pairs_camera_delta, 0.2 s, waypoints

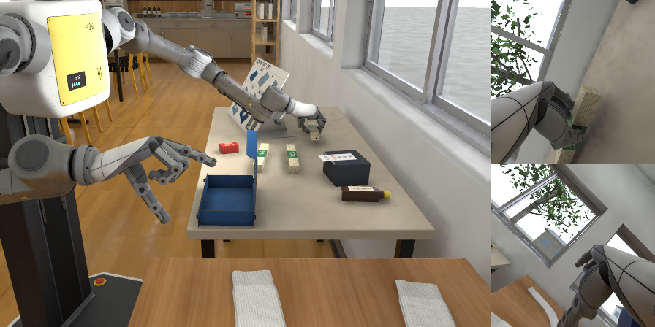R -100 41 709, 76 62 19, 65 -75 -15, 74, tips 9 -10 133, 16 112 134, 7 47 80, -11 44 71. L 272 -134 1691, 33 58 74, -94 19 28, 27, tips 15 -28 134, 26 -71 135, 6 -71 135, -11 -44 63. Base. Camera 573, 0 -92 -39

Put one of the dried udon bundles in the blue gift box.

R: position x=+0 y=+0 z=+0 grip=-1 thumb thumb_x=+0 thumb_y=+0 thumb_z=+1 index index_x=+0 index_y=-1 index_z=+1 middle middle_x=+0 middle_y=+0 middle_z=+0 ring ring_x=+0 ring_y=+0 ring_z=-1 | L: position x=+0 y=-21 z=-8 rotation rx=+0.0 ry=+0.0 rz=+0.0 grip=-15 thumb thumb_x=+2 thumb_y=-21 thumb_z=-6 index index_x=-2 index_y=+10 index_z=-3 middle middle_x=+0 middle_y=+10 middle_z=-4 ring ring_x=+0 ring_y=-1 ring_z=-2 | base forward=+0 left=+0 turn_left=+0.0
